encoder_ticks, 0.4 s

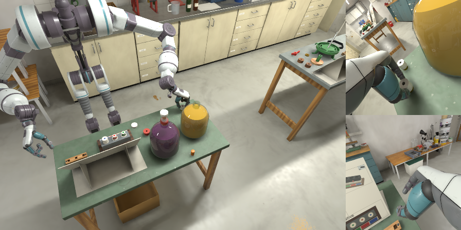R joints -9 47 -2 127 11 -51 96, 543 -345 164, 46 47 -75, 72 -70 0, 24, tips 21 27 153, 22 89 155, 8 54 93. L joints 5 67 -23 111 20 -85 111, 462 575 52, 1 1 -100, -26 -96 -1, 14, tips 21 -33 153, 23 -81 155, 9 -54 81. Torso joints 549. Base. Camera 1442 -16 1185, -60 31 -74, 45 89 1
1948,2580,2029,3491,2177,1472,3136,24,21,27,153,22,89,155,8,54,93,2106,2808,1787,3309,2279,1082,3315,14,21,-33,153,23,-81,155,9,-54,81,549,0,0,2048

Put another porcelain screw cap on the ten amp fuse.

1949,2580,2028,3490,2177,1472,3136,24,21,27,153,22,89,155,8,54,93,2139,2814,1775,3393,2281,1026,3289,0,23,-50,149,25,-65,151,9,-55,80,549,0,0,2048
